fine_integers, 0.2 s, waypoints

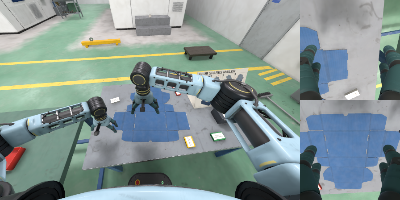R 432 27 269, 0 -3 -100, 0 100 -3, 112, tips 19 -66 131, 19 66 131, -19 66 131, -19 -66 131. L 394 277 130, 0 19 -98, 0 98 19, 112, tips 19 66 131, 19 -66 131, -19 -66 131, -19 66 131. Base. Head 0 50. Camera 131 2 706, 64 0 -77, 0 -100 0
43233,2651,26923,-9,31386,-440,11170,1857,-6584,13116,1857,6571,13121,-1857,6571,13121,-1857,-6569,13122,39366,27719,12959,-18,31254,3005,11170,1855,6609,13105,1857,-6602,13108,-1857,-6599,13109,-1857,6610,13104,0,0,0,12,8724

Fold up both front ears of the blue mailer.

42362,-3810,23122,3,31420,-18,11170,1857,-6583,13116,1857,6567,13123,-1857,6567,13123,-1857,-6567,13122,39371,27743,12941,-108,31249,2963,11170,1855,6607,13105,1857,-6613,13102,-1857,-6612,13102,-1857,6609,13104,-59,-46,-4,16,8723
